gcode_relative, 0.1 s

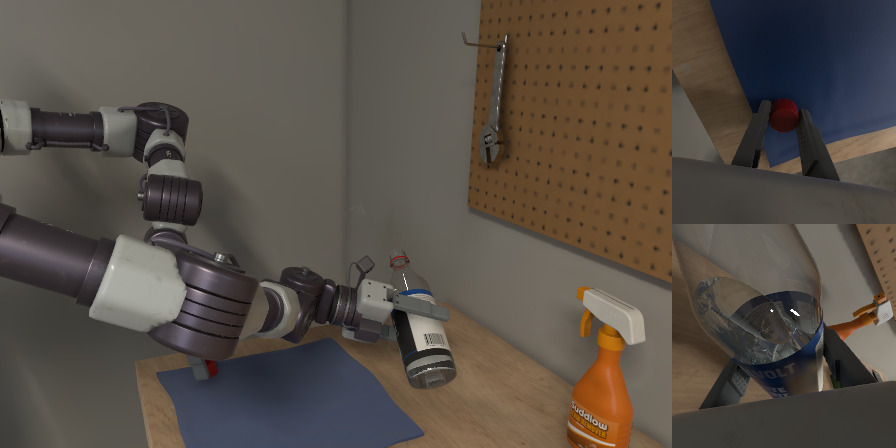R 783 -123 102, 91 -32 -28, 5 -57 82, 71. L 446 38 12, 22 -10 -97, -51 -86 -2, 33. Camera 304 -829 517, 38 88 -28, 92 -40 0

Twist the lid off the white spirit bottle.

T1 G91 G1 X-0.4 Y0.3 Z-1.8 A-1.7 B0.5 C0.0 S66.9
T2 G91 G1 X0.0 Y0.0 Z0.0 A0.0 B0.0 C0.0 S47.3
